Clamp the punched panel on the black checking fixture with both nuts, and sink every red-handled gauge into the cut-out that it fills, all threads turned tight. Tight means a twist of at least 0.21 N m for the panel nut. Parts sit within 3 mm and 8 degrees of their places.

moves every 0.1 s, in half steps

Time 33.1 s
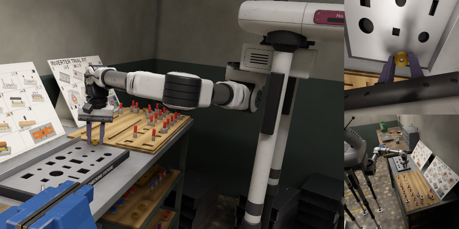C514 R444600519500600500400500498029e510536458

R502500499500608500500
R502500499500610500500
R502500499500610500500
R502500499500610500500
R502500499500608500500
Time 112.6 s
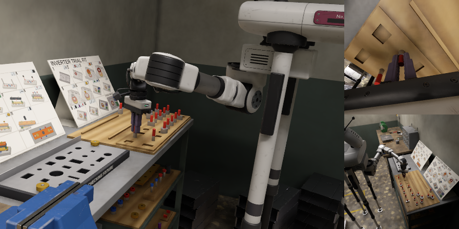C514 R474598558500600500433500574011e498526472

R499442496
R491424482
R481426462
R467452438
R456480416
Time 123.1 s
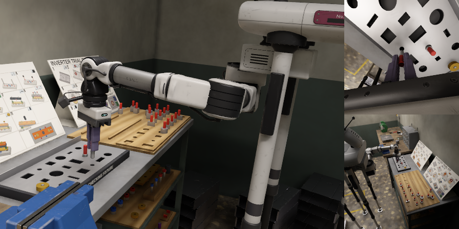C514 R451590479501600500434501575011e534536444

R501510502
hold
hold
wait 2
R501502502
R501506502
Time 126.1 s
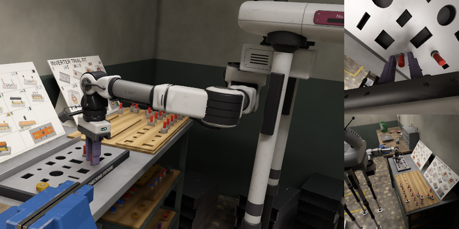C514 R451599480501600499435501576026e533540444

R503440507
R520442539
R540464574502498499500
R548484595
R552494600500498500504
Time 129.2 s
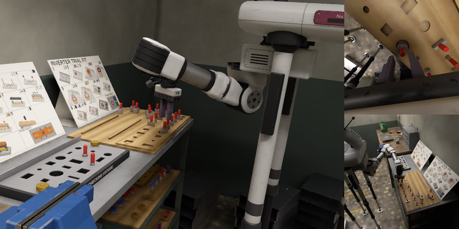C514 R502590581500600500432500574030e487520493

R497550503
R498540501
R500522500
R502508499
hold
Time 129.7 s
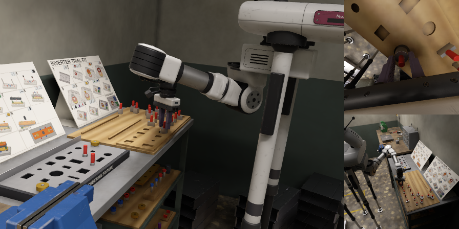C514 R501598582500600500432500574030e485523494

R500500500500500500470
hold
hold
hold
hold
hold
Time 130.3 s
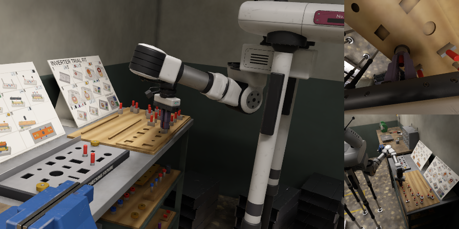C514 R501598582500600500432500574012e485523494

hold
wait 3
R500470500
R497438497
R486422482
R471426464
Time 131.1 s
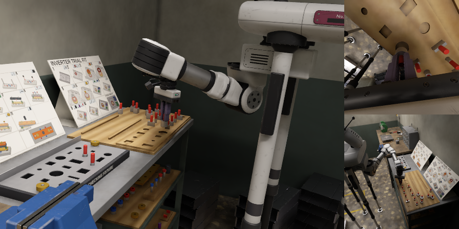C514 R500588580499600500432499574012e488519491

R451452442
R438480424
R430496416500502500500
R428500415
R428500415
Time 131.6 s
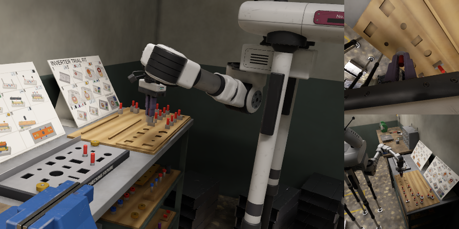C514 R484582561500600501433499574012e499522471

R429500414
R429500414
R428500415498500501500
R429498414
R430498416
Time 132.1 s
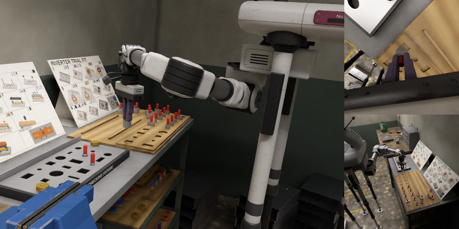C514 R468582540500600500433500574012e510528459

R430500416
R428500417
R428498415498502501500
R428498415
R428500415
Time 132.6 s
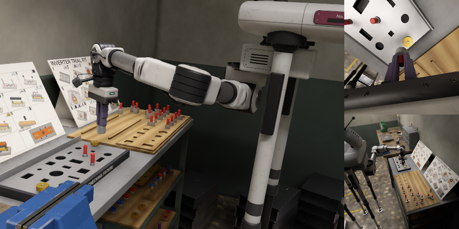C514 R447582515501600500434500575012e514531455

R428500417500500500500
R428498417
R430502416
R436518424
R445536438
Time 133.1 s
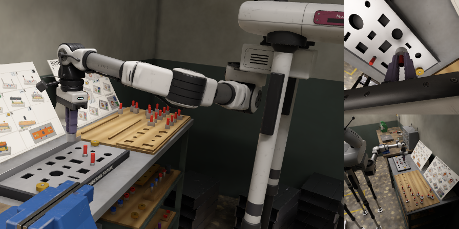C514 R431583494501600500434501575012e511534457

R466546464
R487544490
R497528503
hold
hold
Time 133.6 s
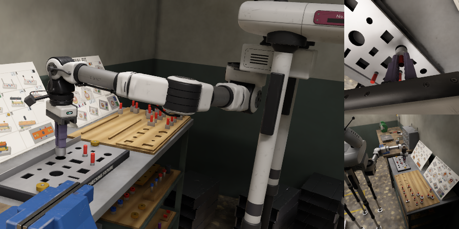C514 R425592488501600500434501575012e510538457

hold
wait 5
R502500499
R502504499498500501500
R502508499
R500510500
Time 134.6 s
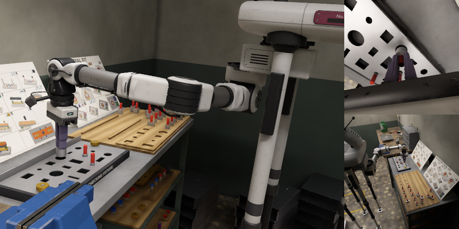C514 R426593488500600499434501575012e510538457

R499510498
R500510500
R500512500
R500512500
R500512500
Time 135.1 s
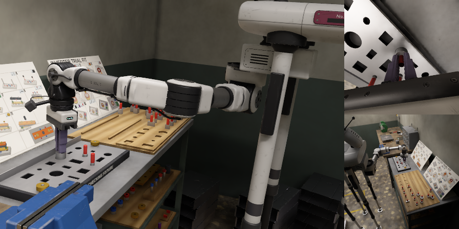C514 R426597488500600499434501575012e510540457

R500510500
R502510499
R500510500
R500506500
hold
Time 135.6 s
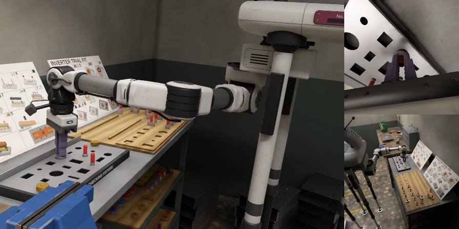C514 R426599488500600499434501575012e510541457

hold
R500500500500500500515
hold
hold
hold
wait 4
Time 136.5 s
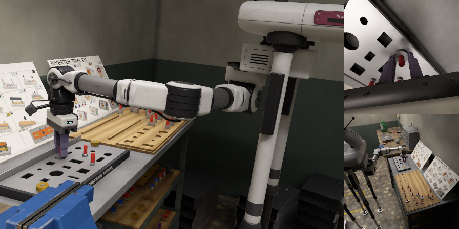C514 R426599488500600499434501575027e510541457

R500472500
R504444505
R520442535
R537464567
R547482587
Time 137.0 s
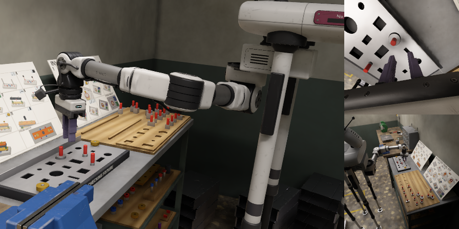C514 R431589497500600499434501575027e511536457

R551494592502500499504
R552500593
R553500595
R553500595
R553500595
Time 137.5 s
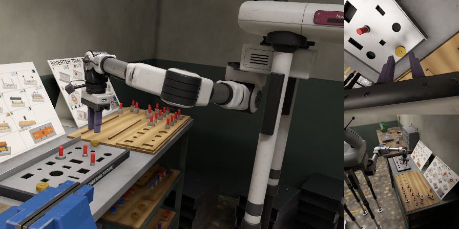C514 R444588522500600499434500575031e509534459

R552500593
R555500595
R555500595
R552500593
R552500593500498500500
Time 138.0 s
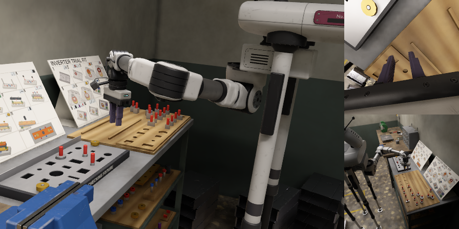C514 R458588547500600499434500575031e501531467

R552500593
R552500593
R552500593502500499500
R553500595
R553500595502500499500
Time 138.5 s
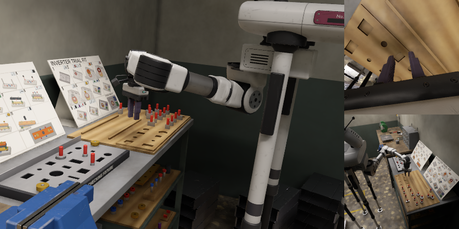C514 R471588573500600499433500574031e490528482

R552500593
R552500593
R551500592
R548500589
R539500571
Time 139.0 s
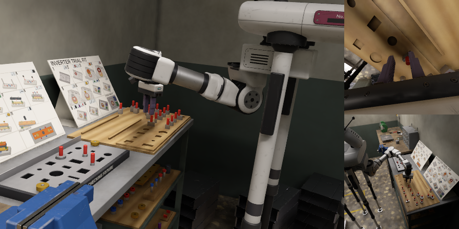C514 R484588597500600500433500574031e481526505

R528500549
R514500525502498499500
hold
hold
hold
hold
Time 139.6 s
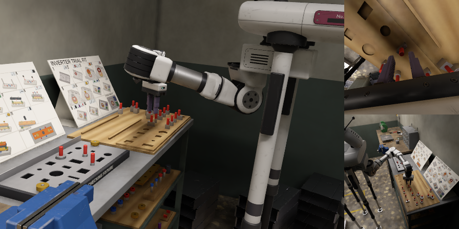C514 R487588601500600500432500574031e479526511

R500522500
R497544499
R498550501
R498540501
R500522500
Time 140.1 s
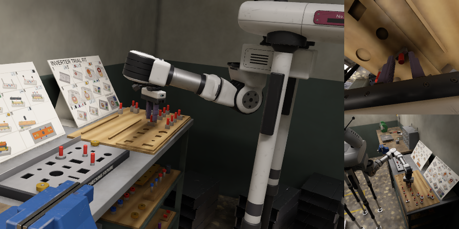C514 R487597601500600500432500574031e478530512

hold
hold
R500500500500500500470
hold
hold
hold
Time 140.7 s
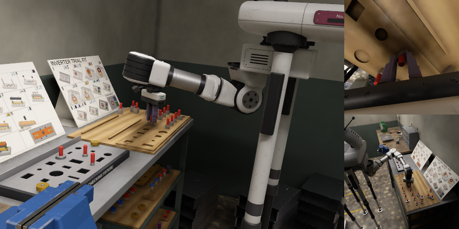C514 R487598601500600500432500574015e478530512

hold
hold
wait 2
R500468500
R499436496
R492420475
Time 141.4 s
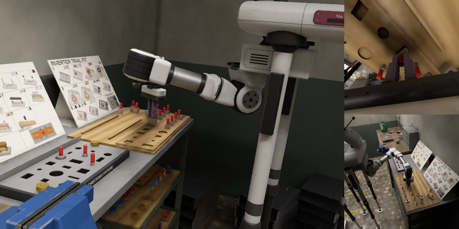C514 R486592601500600500432500574011e479527511

R486428449
R475454420
R469482400
R466498391
R467502390498500501500
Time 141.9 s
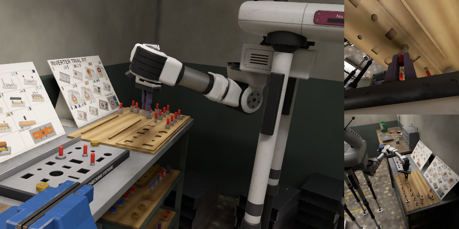C514 R480581580500600501432500574011e487524490

R466500391
R466500391
R465500389
R466500391
R466500391
